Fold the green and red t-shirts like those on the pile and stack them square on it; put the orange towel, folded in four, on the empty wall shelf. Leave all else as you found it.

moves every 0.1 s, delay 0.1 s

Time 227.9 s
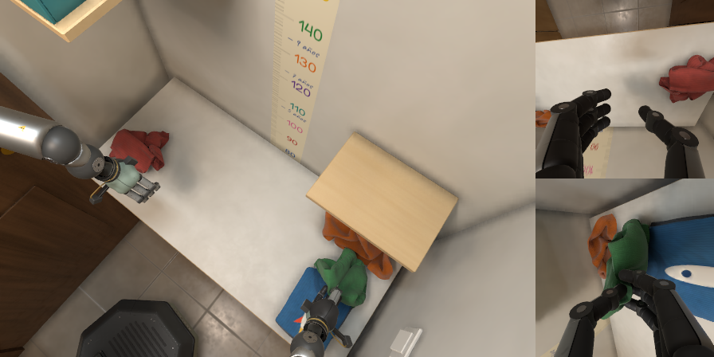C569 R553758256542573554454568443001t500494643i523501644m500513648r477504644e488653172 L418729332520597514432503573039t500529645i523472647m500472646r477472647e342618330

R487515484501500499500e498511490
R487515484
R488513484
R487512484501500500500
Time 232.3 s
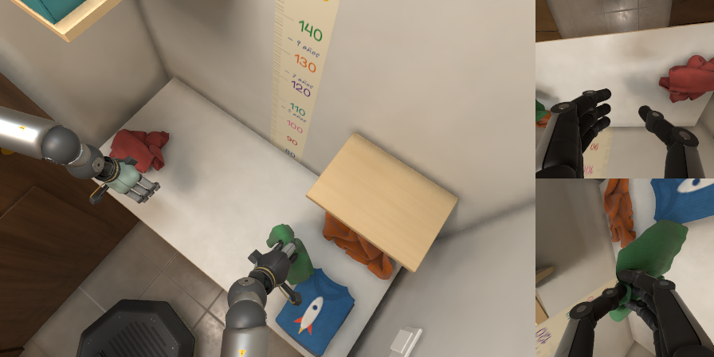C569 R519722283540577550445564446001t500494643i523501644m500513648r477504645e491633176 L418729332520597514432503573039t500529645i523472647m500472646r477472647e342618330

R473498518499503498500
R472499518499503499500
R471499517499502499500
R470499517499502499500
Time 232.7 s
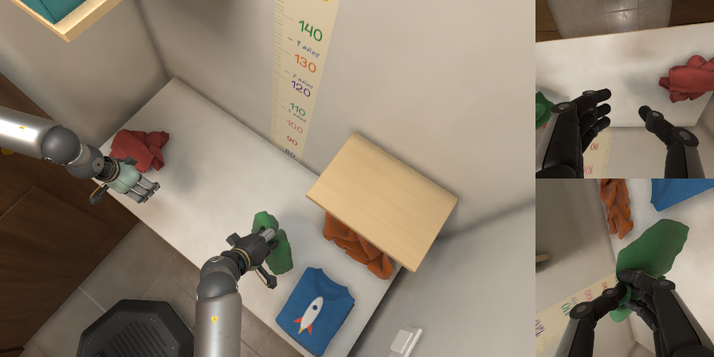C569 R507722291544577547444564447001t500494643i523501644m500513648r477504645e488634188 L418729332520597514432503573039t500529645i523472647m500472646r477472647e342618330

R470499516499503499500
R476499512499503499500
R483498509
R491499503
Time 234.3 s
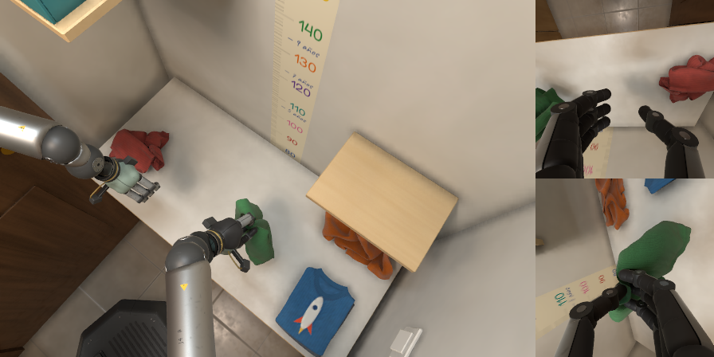C569 R494722299547577544443564448001t500494643i523501644m500513648r477504645e482636200 L418729332520597514432503573039t500529645i523472647m500472646r477472647e342618330

B509498505
B518496510
B527495515
B535494518
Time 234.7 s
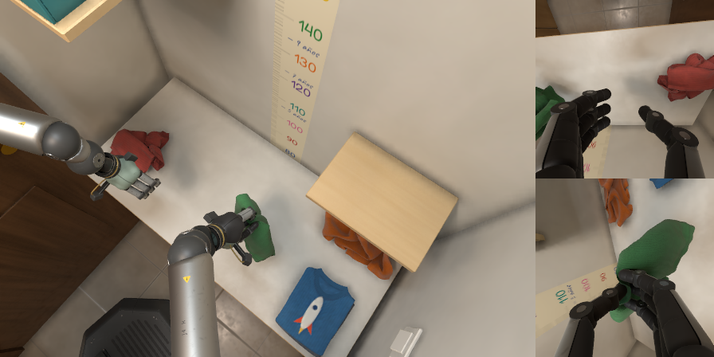C569 R496721304546576545445564447001t500494643i523501644m500513648r477504645e485636204 L419728335520597515430503571039t500529645i523472647m500472646r477472647e343618332

B541493521
R500499499 B544492523
R499498498500500499500 B545492524
R498497497 B543493523
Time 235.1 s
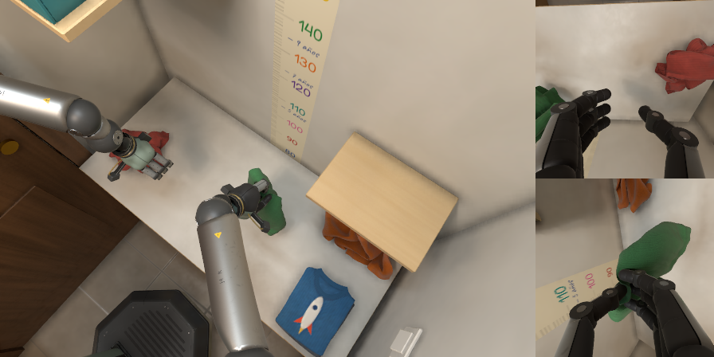C569 R505722324543577548448564443000t500494643i523501644m500513648r477504645e498636222 L426729350518597516426503567039t500529645i523472647m500472646r477472647e349618341

B540493521
B535494519
B528495516
B519497510
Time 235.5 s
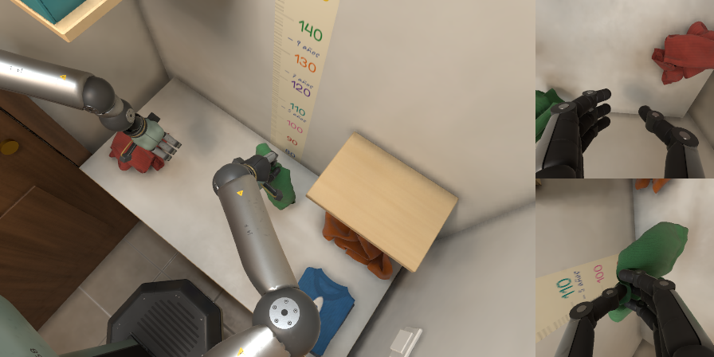C569 R510722343540577551452564440000t500494643i523501644m500513648r477504645e511636242 L429729364517597517421503562039t500529645i523472647m500472646r477472647e354618350

B510498505
hold
hold
hold
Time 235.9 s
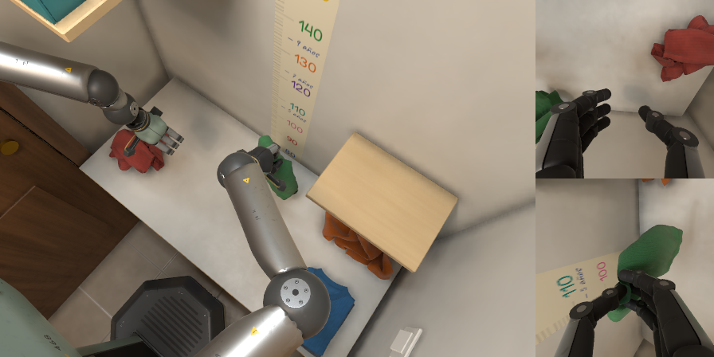C569 R511722347539577551453564439000t500494643i523501644m500513648r477504645e515636248 L430729367517597517421503561039t500529645i523472647m500472646r477472647e355617353

hold
hold
hold
hold
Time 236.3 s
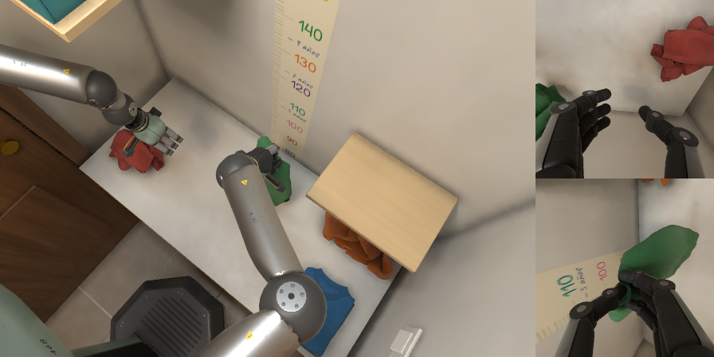C569 R511722347539577551453564439000t500494643i523501644m500513648r477504645e515636248 L430729367517597517421503561039t500529645i523472647m500472646r477472647e355618353

hold
hold
hold
hold
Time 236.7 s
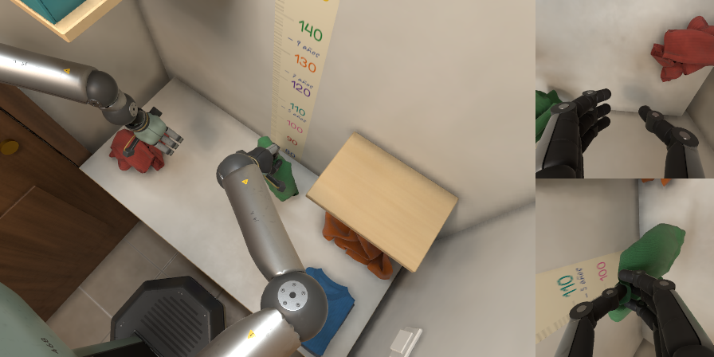C569 R511721347539576551453564440000t500494643i523501644m500513648r477504645e515636248 L430729367517597517421503561039t500529645i523472647m500472646r477472647e355618353

R498505497
R495511495
R491517492
R489521490
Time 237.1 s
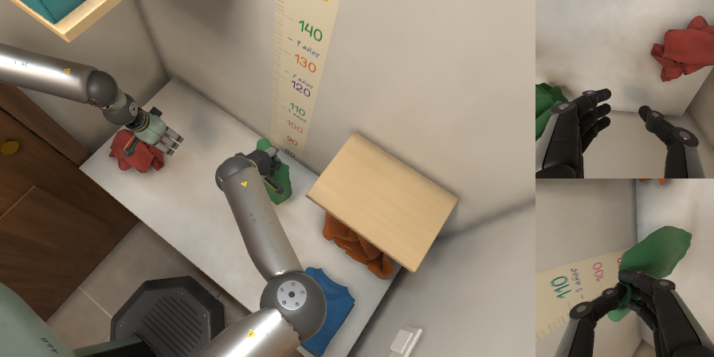C569 R509725346539577551453564439000t500494643i523501644m500513648r477504645e515637248 L430729367517597517421503561039t500529645i523472647m500472646r477472647e355618353

R489522489
R489523488500501500500
R490522487
R490523486
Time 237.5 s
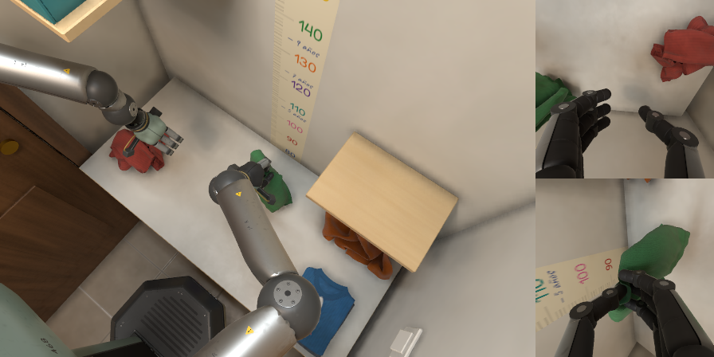C569 R505735341540577550453564440000t500494643i523501644m500513648r477504645e513643247 L430729367517597517421503561039t500529645i523472647m500472646r477472647e355618353

R490521486501500499500
R490521485
R489522485501500500500
R489522485501500500500
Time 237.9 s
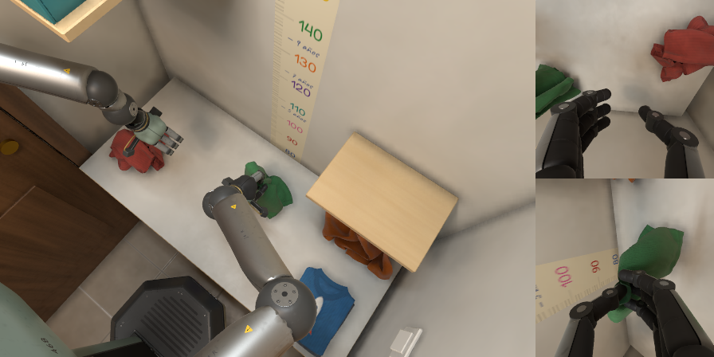C569 R500746336540576551453565440000t500494643i523501644m500513648r477504645e513649246 L430729367517597517421503561039t500529645i523472647m500472646r477472647e355618353

R489520485
R489520485501500499500
R488520484
R488520484
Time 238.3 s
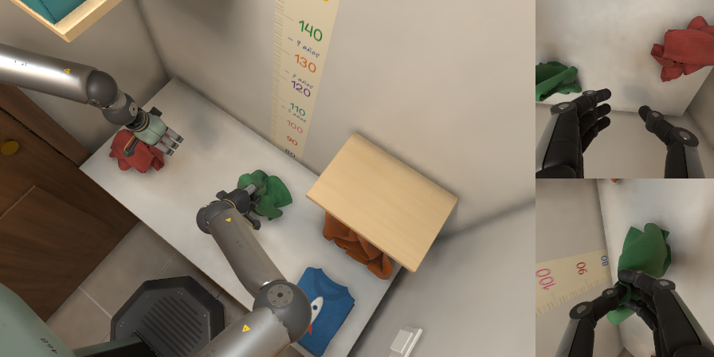C569 R495755329541575552454566441000t500494643i523501644m500513648r477504645e511655245 L430729367517597517421503561039t500529645i523472647m500472646r477472647e355618353

R488519484501500500500r500497499
R488519483502500499500e494508502
R488519483t500510495
R488519483
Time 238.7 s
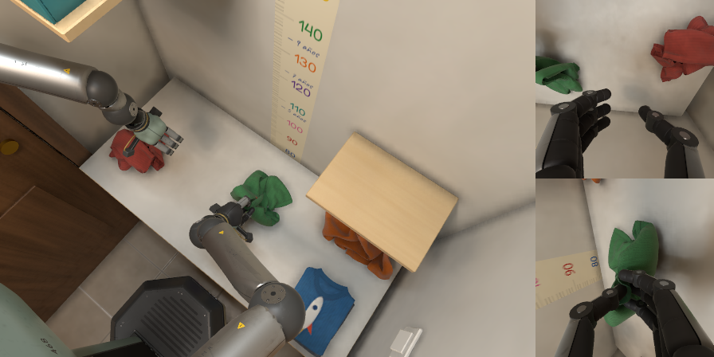C569 R490764323542574553455568442000t500494643i523501644m500513648r477504645e509659245 L430729367517597517421503561039t500529645i523472647m500472646r477472647e355618353

R487518482501500499500m500487496
R486517481
R487517481501500499500
R487516481m500487495r500497499
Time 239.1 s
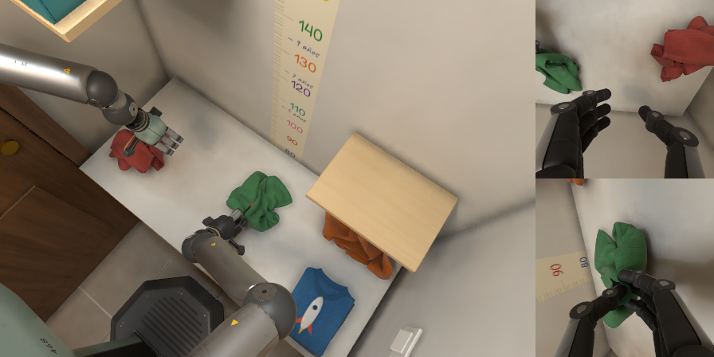C569 R484772315543573554455569443000t500494643i523501644m500512648r477503645e506664245 L430729367517597517421503561039t500529645i523472647m500472646r477472647e355618353

R486515481501500500500i500499500
R486515481
R486514481501500499500
R485513480
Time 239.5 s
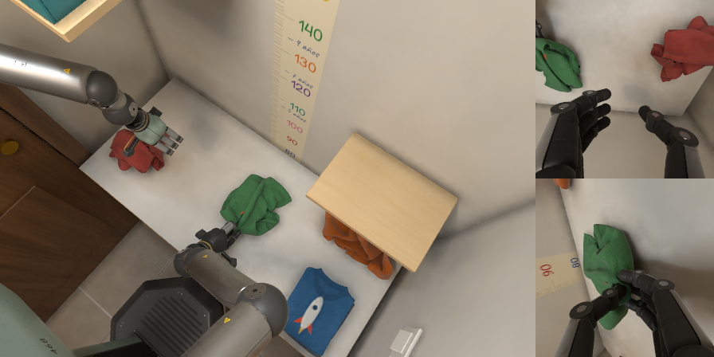C569 R478780307543572555456570444000t500494643i523501644m500512648r477503645e503669246 L430729367517597517421503561039t500529645i523472647m500472646r477472647e355618353

R488510483
R491507487t500511495
R496503494501500500500
hold
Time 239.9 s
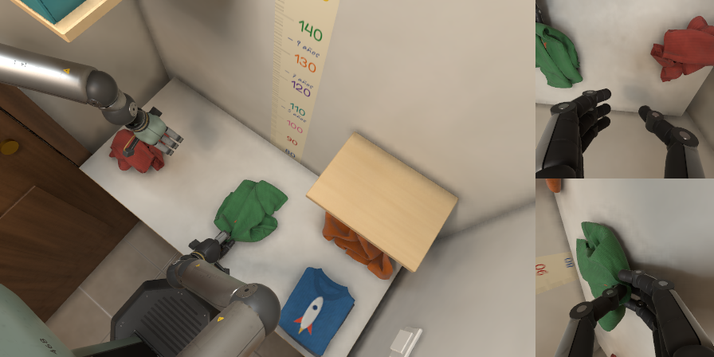C569 R473784301544571555456571444000t500494643i523501644m500512648r477503645e499673246 L430729367517597517421503561039t500529645i523472647m500472646r477472647e355618353

Rr500496499
hold
Ri500499499r500496498
Rm500486495
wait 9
Rm500487495
Rt500505497i500504501m500490496r500501500
Rt500497501i500509503m500496498r500506502
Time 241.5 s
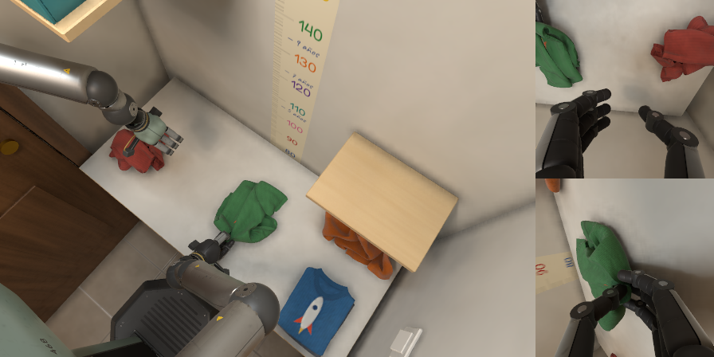C569 R474784301544571556456571444000t500495643i523500643m500513648r477503645e499673246 L430729367517597517421503561039t500529645i523472647m500472646r477472647e355618353

Rt500493502i500511503m500499498r500508502
Rt500492502i500510503r500508502
Rt500493501i500505501
Rt500496500r500502500
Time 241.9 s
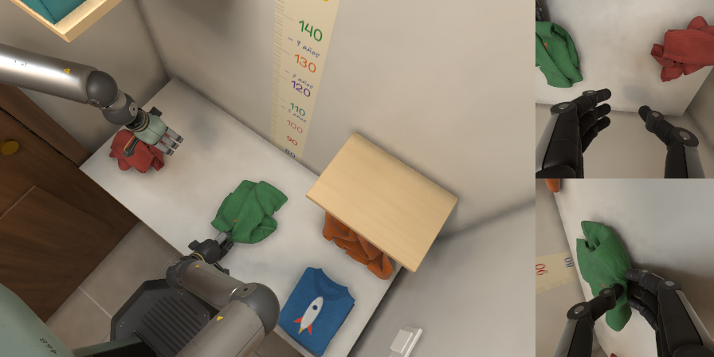C569 R473784301544571556456571444005t500488645i523511646m500512647r477510647e499673246 L430729367517597517421503561039t500529645i523472647m500472646r477472647e355618353

Rt500499500
Rt500498500i500502500m500502500r500502500
Rt500498500i500503500m500503500r500503500
Rr500503500
hold
Rt500498500i500502500m500502500r500502500
Rt500496500i500504500m500504500r500504500
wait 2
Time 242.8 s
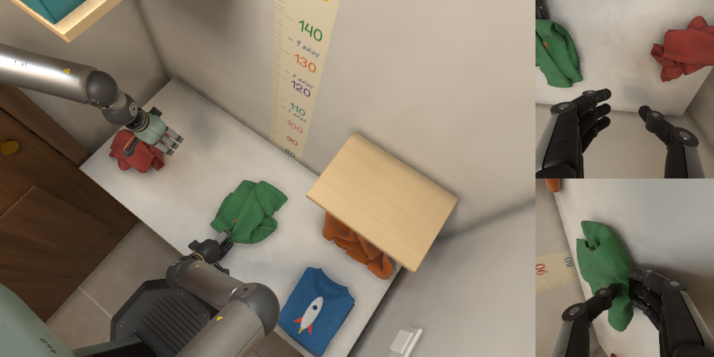C569 R473784301544571556456571444015t500483645i523516646m500516646r477516647e499673246 L430729367517597517421503561039t500529645i523472647m500472646r477472647e355618353

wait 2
Rt500498500i500502500m500502500r500502500
Rt500496500i500504500m500503500r500503500
Rm500503500r500503500
Ri500502500
Ri500501500m500502500r500502500
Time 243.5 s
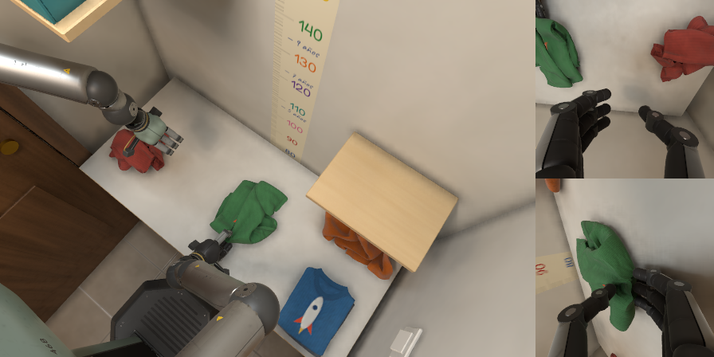C569 R473784301544571556456571444025t500477645i523521647m500521647r477521647e499673246 L430729367517597517421503561039t500529645i523472647m500472646r477472647e355618353

Rt500496500i500504500m500504500r500504500
hold
Ri500503500
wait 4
R495497492
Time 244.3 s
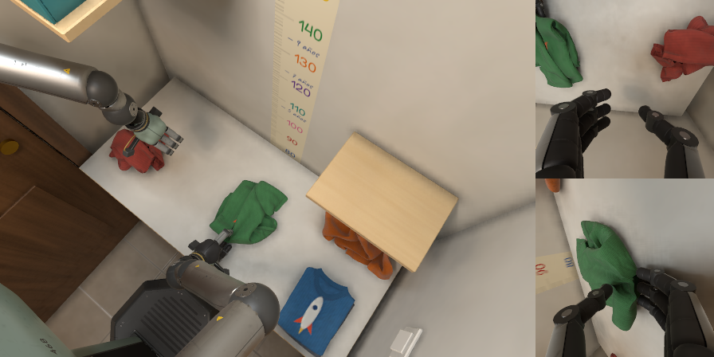C569 R473784301544571556456571444033t500473645i523525647m500525647r477525647e499673246 L430729367517597517421503561039t500529645i523472647m500472646r477472647e355618353

R489495485
R486492480
R487488481499500500500
R494483487494498502500
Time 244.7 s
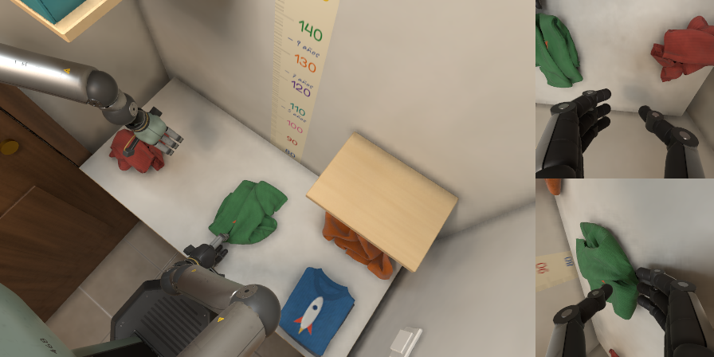C569 R470782296543571556456571444034t500473645i523525647m500525647r477525647e500673245 L430729367517597517421503561039t500529645i523472647m500472646r477472647e355618353

R504478494490495504500
R513472497488494505500
R518470497487494505500
R520473496487494505500e521493472
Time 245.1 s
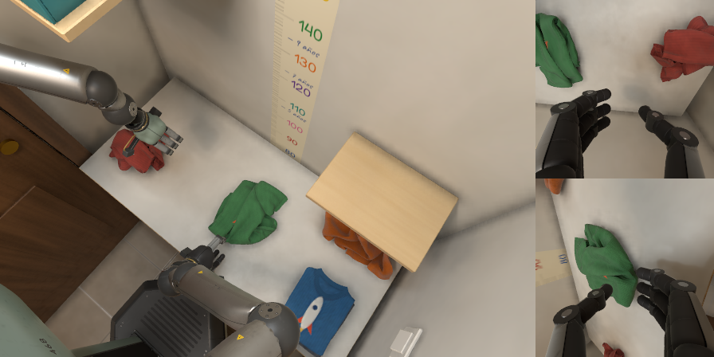C569 R470773293537580548457560433034t500473645i523525647m500525647r477525647e510670235 L430729367517597517421503561039t500529645i523472647m500472646r477472647e355618353

R521478497487494506500e515489485
R520487500487494506500
R520494503487493506500
R521498507488492506500
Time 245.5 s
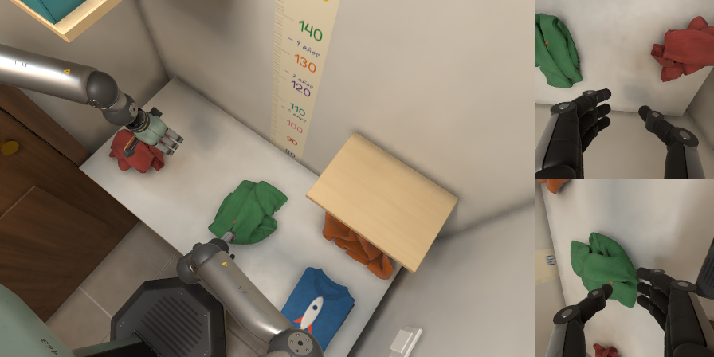C569 R478764291525591534459542419034t500473645i523525647m500525647r477525647e518666226 L430729366517597517421503561039t500529645i523472647m500472646r477472647e355618353

R522500509488492506500
R524501513488492506500
R526501515488492507500
R527502518489492507500
